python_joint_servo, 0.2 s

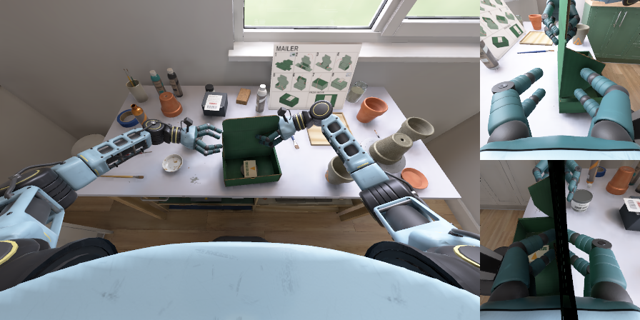R joints 34 29 -33 79 98 -77 15, 510 -69 908, -5 87 -50, 100 5 0, 1, tips 19 -9 127, 19 8 128, -19 10 129, -19 -13 129. L joints 45 49 -68 82 -36 52 172, 496 92 897, 7 -95 -31, -100 -8 0, 53, tips 19 37 131, 19 -32 131, -19 -32 131, -19 32 131. Torso joints 711. Base. Head 1 60. Camera 121 1 1394, 50 1 -86, 1 -100 0
right.servo_j([0.593, 0.514, -0.575, 1.377, 1.711, -1.339, 0.254])
right.gripper.move(0.001)
right.move_thumb(0.019, -0.009, 0.127)
right.move_index(0.019, 0.008, 0.128)
right.move_middle(-0.019, 0.010, 0.129)
right.move_ring(-0.019, -0.013, 0.129)
left.servo_j([0.790, 0.863, -1.191, 1.431, -0.624, 0.903, 3.003])
left.gripper.move(0.053)
left.move_thumb(0.019, 0.037, 0.131)
left.move_index(0.019, -0.032, 0.131)
left.move_middle(-0.019, -0.032, 0.131)
left.move_ring(-0.019, 0.032, 0.131)
torso.move(0.711)
base.move(0.000, 0.000, 0.000)
head.move(0.012, 1.040)

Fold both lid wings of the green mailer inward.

right.servo_j([0.594, 0.515, -0.574, 1.376, 1.712, -1.341, 0.254])
right.move_thumb(0.019, -0.010, 0.127)
right.move_index(0.019, 0.002, 0.125)
right.move_middle(-0.019, 0.001, 0.125)
right.move_ring(-0.019, -0.001, 0.124)
left.servo_j([0.790, 0.863, -1.191, 1.432, -0.625, 0.901, 3.004])
left.move_thumb(0.019, 0.036, 0.131)
